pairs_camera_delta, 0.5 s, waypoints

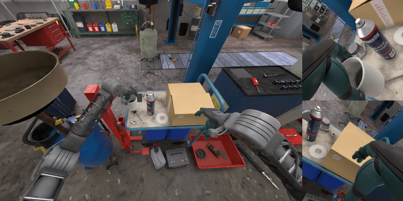R 237 115 469, -1 64 77, 0 -77 64, 96, tips 15 -13 123, 24 106 124, 7 106 125, -10 40 66. L -138 -4 693, -15 55 82, -65 57 -50, 71, tips 15 -5 125, 24 -91 126, 6 -91 126, -10 -43 55. Base. Head 0 50. Camera 1487, 0 -64 -77

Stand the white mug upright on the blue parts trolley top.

R: position x=+0 y=+0 z=+0 thumb thumb_x=+0 thumb_y=+0 thumb_z=+0 index index_x=+0 index_y=+0 index_z=+0 middle middle_x=+0 middle_y=+0 middle_z=+0 ring ring_x=+0 ring_y=+0 ring_z=-1 | L: position x=+30 y=-8 z=+85 rotation rx=+1.0 ry=+0.0 rz=-0.1 grip=-15 thumb thumb_x=+1 thumb_y=-31 thumb_z=-4 index index_x=-1 index_y=+16 index_z=+0 middle middle_x=+0 middle_y=+15 middle_z=-2 ring ring_x=+0 ring_y=+0 ring_z=+0 | base forward=+0 left=+0 turn_left=+0.0 | head pan=+0.1 tilt=+0.0
